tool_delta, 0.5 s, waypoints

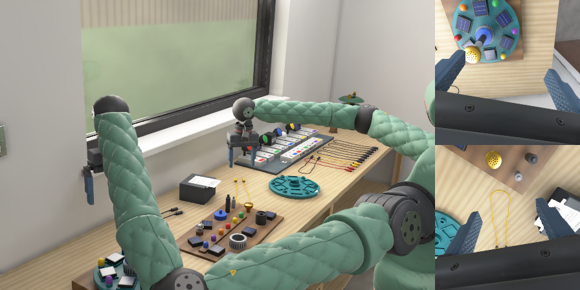R 114 617 1651, 1 100 0, -96 1 -26, 76. L -242 495 1075, 0 100 0, -81 0 -59, 110. Base. Camera 804, 1 31 95, 100 -4 0

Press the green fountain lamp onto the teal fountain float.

R603529600499501569455 L500500500500500500500 B500500500
